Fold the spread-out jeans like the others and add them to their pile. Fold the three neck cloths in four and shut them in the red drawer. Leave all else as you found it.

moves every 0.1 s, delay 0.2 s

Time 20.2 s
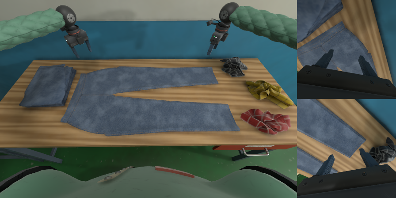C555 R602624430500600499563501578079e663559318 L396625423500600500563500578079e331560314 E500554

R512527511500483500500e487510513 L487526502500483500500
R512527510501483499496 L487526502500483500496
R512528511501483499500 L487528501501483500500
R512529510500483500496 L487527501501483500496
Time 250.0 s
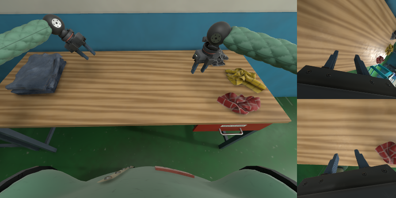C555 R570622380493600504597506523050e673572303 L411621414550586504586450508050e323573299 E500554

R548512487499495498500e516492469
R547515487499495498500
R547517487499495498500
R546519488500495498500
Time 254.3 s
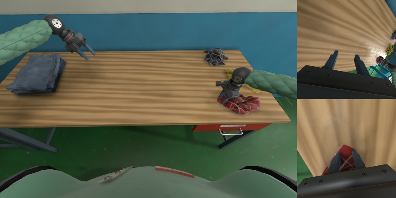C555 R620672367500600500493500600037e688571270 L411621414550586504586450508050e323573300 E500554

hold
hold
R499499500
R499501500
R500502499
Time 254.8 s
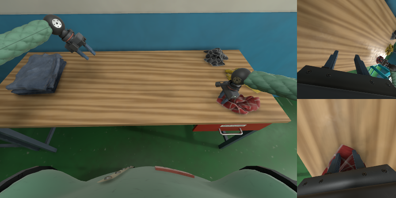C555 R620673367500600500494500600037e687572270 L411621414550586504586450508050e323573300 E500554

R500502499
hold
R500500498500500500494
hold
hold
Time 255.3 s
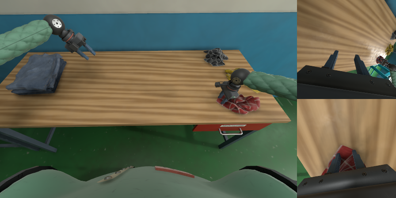C555 R620674368500600500494500600037e687572271 L411621414550586504586450508050e323573300 E500554

hold
R500500499500500500496
hold
R500500499500500500495
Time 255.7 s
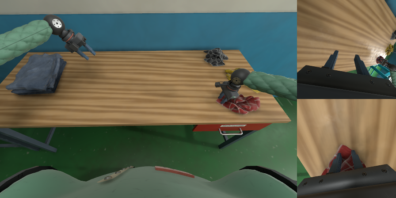C555 R620673368500600500494500600027e687572270 L411621414550586504586450508050e323573300 E500554

hold
R500500498500500500495
hold
R500500499500500500495
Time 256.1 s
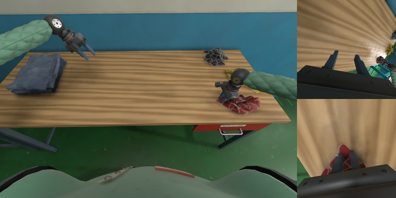C555 R620673368500600500494500600017e687572271 L411621414550586504586450508050e323573300 E500554

hold
R500500498500500500494
R500500498500500500494
R500500499500500500495
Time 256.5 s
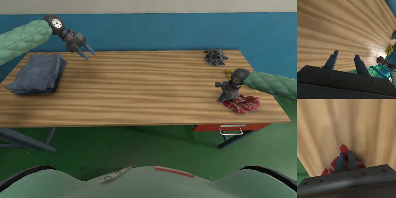C555 R620673368500600500493500600004e687572270 L411621414550586504586450508050e323573300 E500554

hold
hold
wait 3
R497488499500501501500 L501498498501502499500
R494475500500501504500 L503498497503505497500
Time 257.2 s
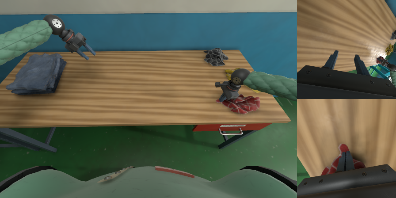C555 R620673368499600500493500600002e687572270 L411621414550586504586450508050e323573300 E500554

R490460501500501506500 L504498496505508496500
R485450501499501508500 L505498495506511495500
R482448502499501508500e502488501 L505498495507512494500
R481449503500501507500e500489505 L506499495507511494500
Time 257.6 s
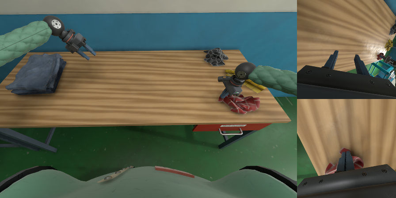C555 R617661368493600500495499600002e688569268 L412621413554584504584446497050e322574299 E500554

R478449505500500506500 L507499495508510494500
R477451506499500505500 L508499494510510494500
R474452506499501505500 L509499494510510494500
R472451507500501505500 L509500493510510494500
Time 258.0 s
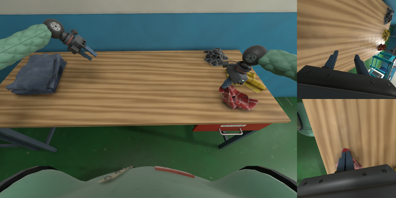C555 R608639370483599500496500600002e689564268 L415621412562578504577440477050e322577298 E500554

R470453508500501505500 L510499493510510493500
R469454508500501505500 L510499492509510493500
R466454509500500505500e490496530 L511499492510510494500
R466454509500500505500 L511500492510510494500
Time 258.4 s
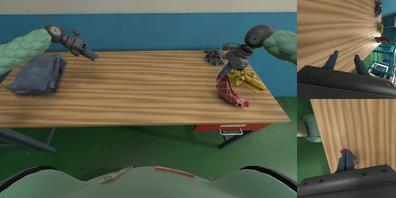C555 R596619374476597500497500600002e688562273 L420621409570571505566438457050e321580294 E500554

R465455509500501505500 L511499492510510494500
R464456508500501505500 L512499491510510493500
R463456508500500505500 L513499491510510493500e505511503
R463457508500500505500 L513499491510509494500e505510504
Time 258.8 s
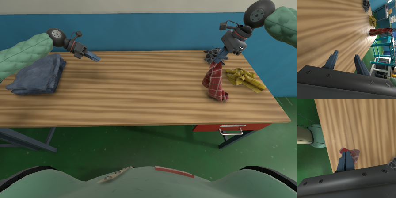C555 R581599378469595500498500600002e684560284 L425621406577564504552441438050e321584292 E500554

R465458508500501504500 L512498492510509494500e505511503
R465458508500501504500 L512499491511509494500
R464459507500500504500 L513499491513508493500
R464461506500500504500e478491535 L513499491514506493500
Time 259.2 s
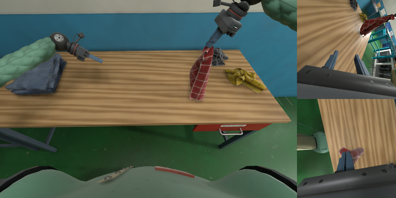C555 R565581382463593500499500600002e678558297 L430621402583556502537447423050e322587291 E500554

R463461505500500504500 L514498491514506493500
R462461506500500503500 L515498491514506493500
R461462506500500503500 L516499491513506493500
R460462506500500503500 L516499491514506493500
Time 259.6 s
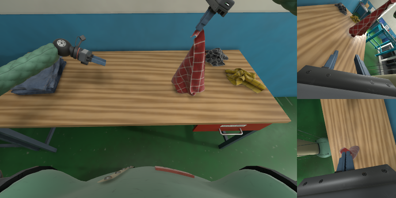C555 R549564385458591499499500600002e669554312 L436621399589546503523462411050e322592288 E500554

R461463506501500503500e470486533 L516498491514506493500
R459463505501500504500e467484533 L517498489514507493500
R458463505500500504500e466484532 L517498489514507493500
R460466505500500503500 L516499490514506494500
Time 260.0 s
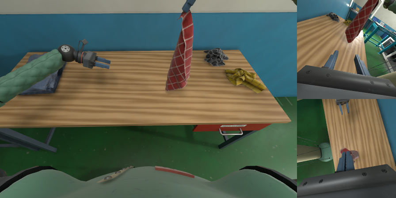C555 R531548389454589500499500600002e657548326 L443622395593536503511480403050e324599286 E500554

R466472504500500503500 L515498491511505495500
R477481502 L510498493508503496500
R490489500 L507499496e506507504
L504498498501501499500e504503506
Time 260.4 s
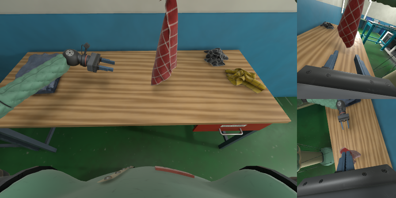C555 R515535391451587499499500600002e645540338 L450621391596527501502498400050e328607284 E500554

hold
L501498499500500500500
L500498499
hold
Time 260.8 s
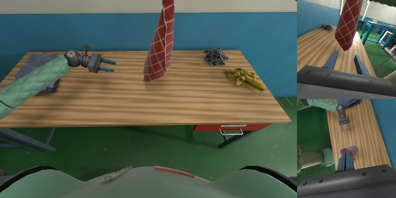C555 R513533391450587499499500600002e642539339 L451621391597526501501500400050e328608285 E500554

R502499498
R503499498 L501499499
hold
hold
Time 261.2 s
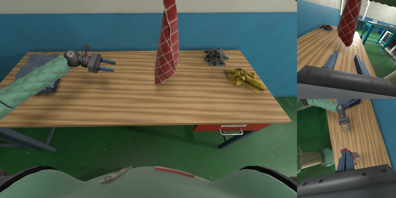C555 R513534391450587499499500600002e642539339 L450621391597526501501500400050e328608284 E500554

hold
hold
hold
hold
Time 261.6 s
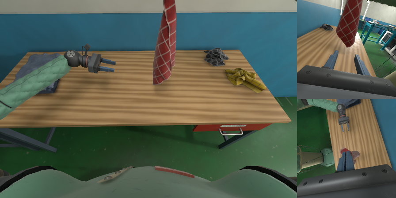C555 R513534391450587499499500600002e642539339 L450621391597526501501500400050e328608284 E500554

hold
hold
hold
hold
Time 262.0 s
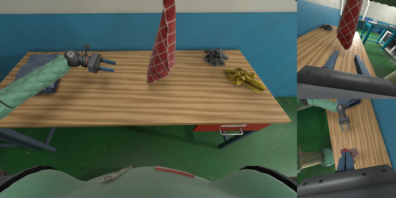C555 R513534391450587499499500600002e642539339 L450621391597526501501500400050e328608284 E500554

hold
hold
hold
hold
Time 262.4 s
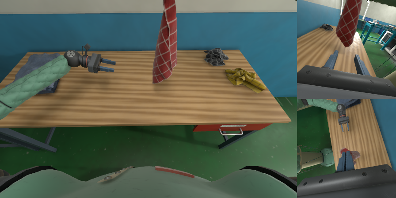C555 R513534391450587499499500600002e642539339 L450621391597526501501500400050e328608284 E500554

hold
hold
hold
hold
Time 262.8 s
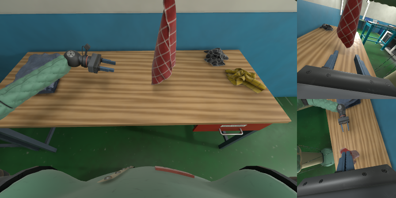C555 R513534391450587499499500600002e642539339 L450621391597526501501500400050e328608284 E500554

hold
hold
hold
hold
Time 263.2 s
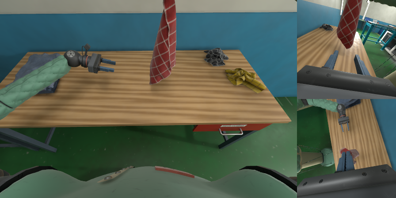C555 R513534391450587499499500600002e642539339 L450621391597526501501500400050e328608284 E500554

hold
hold
hold
hold
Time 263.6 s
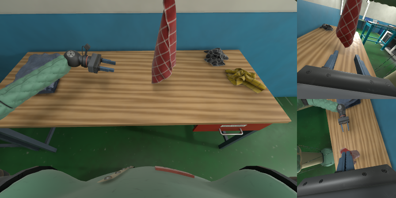C555 R513534391450587499499500600002e642539339 L450621391597526501501500400050e328608284 E500554

hold
hold
hold
hold
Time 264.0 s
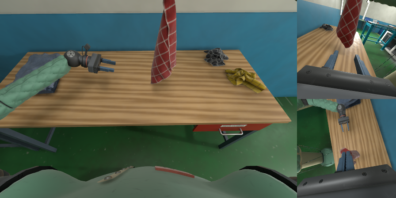C555 R513534391450587499499500600002e642539339 L450621391597526501501500400050e328608284 E500554

hold
hold
hold
hold
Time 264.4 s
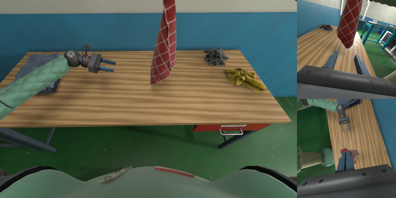C555 R513534391450587499499500600002e642539339 L450621391597526501501500400050e328608284 E500554

hold
hold
hold
hold
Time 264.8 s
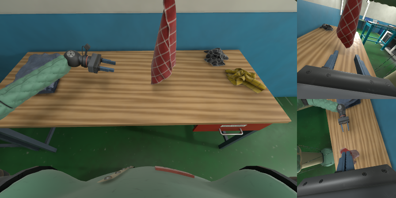C555 R513534391450587499499500600002e642539339 L450621391597526501501500400050e328608284 E500554

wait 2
R501499499500503501500 L506498495500499500500
R501499499500506501500 L512496492500498499500
R502498498501509500500 L518495488501497499500
R501498498501512500500 L522494485501496498500
R501498498500513500500 L524494484500496498500
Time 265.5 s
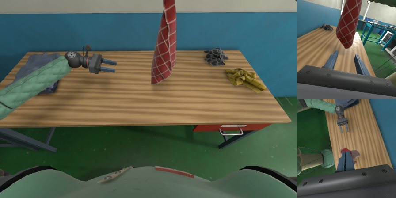C555 R513534391450586501503500600002e643539339 L453621389597525502502500400050e328608284 E500554

R501499499500513500500 L525494484500496498500
R501499500500513500500 L525493485501496498500e503503503
R501499499500513500500 L525494484500496498500
R501498499500513500500e502493498 L524493484500495498500
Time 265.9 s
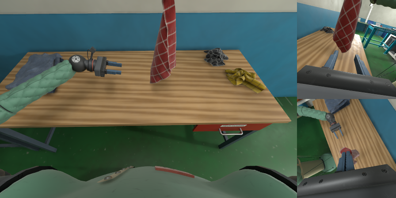C555 R513534391451587511521500598002e644537337 L462619383597522508508500400050e328610282 E500554

R501498499500513500500 L524494484500495498500
R502498498500513500500 L524493484501496498500
R502498498500513500500 L524494484501496498500
R501499499500513500500 L525493485500496498500
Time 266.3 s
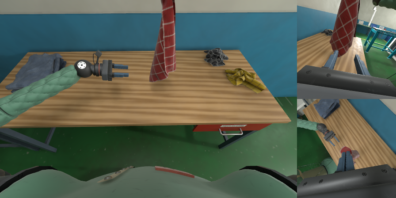C555 R513534391454587520540500591002e646534336 L473617377597519515515500401050e327610282 E500554

R501499499500513500500 L525493485500496498500
R502499498500512500500 L524494485501496499500e504495514
R502498498500512500500 L523494484501496499500e503491516
R501498498501510500500 L518495487500497498500e503492515
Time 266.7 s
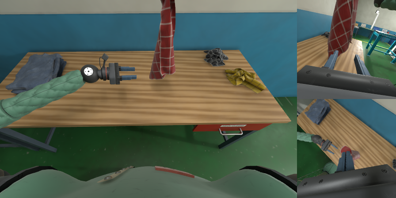C555 R513534392459587529558500582002e646531335 L483615371596516521521500402050e329610284 E500554

R501499498501507500500 L514496491500498499500e503496512
R501499498500504500500 L508497494500499500500e504499508
R501498499
hold
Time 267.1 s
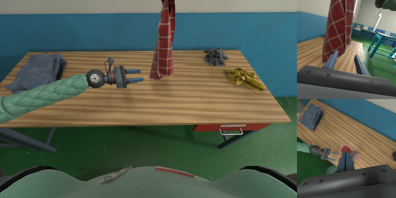C555 R513534391464586535569500572002e645529335 L491613366596514526526500403050e328604290 E500554

hold
hold
hold
L503498499
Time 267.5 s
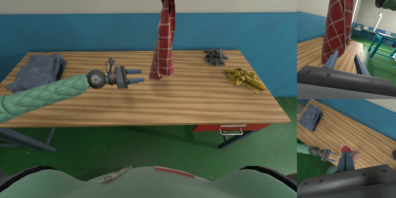C555 R513534391465587535570500571002e645529335 L492613365596514526526500404050e328604290 E500554

R502498498
hold
hold
R501498499
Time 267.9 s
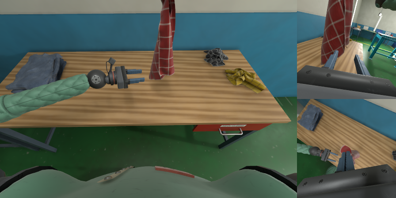C555 R513534391465587535570500571002e645529335 L492613365596514526526500404050e329604291 E500554

hold
hold
hold
hold
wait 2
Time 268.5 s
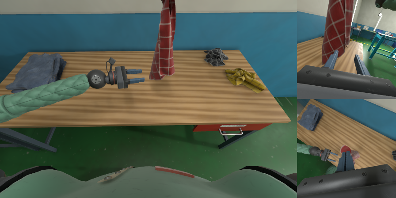C555 R513534391464587535570500571002e645529335 L492613365596514526526500404050e329604291 E500554

hold
hold
hold
L504499503500503500497
L507499507500506499500
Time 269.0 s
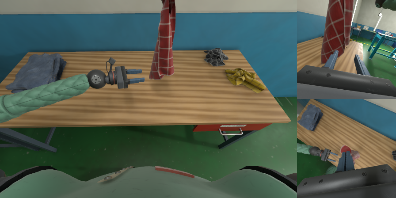C555 R513534391464587535570500571002e645529335 L492613365596514526526500404050e329604291 E500554

L511500510500510499495
L514500513500514498491
L515500512500515498500e533533518
L515500509501515498496e531524521
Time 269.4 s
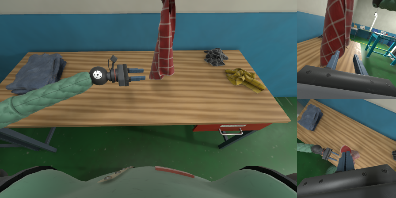C555 R513534392465587535570500571002e645529335 L494613368598513517518500402043e334613292 E500554

L515499505501514498500
L516499502500514498500
L516499500500509499500
L517499499
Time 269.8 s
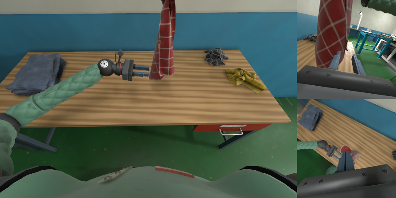C555 R513534391464587535570500571002e645528335 L500614373599510495495500400034e346624299 E500554

L519500498
L519500498e515504513
L520500498e515503513
L520500498e515504513
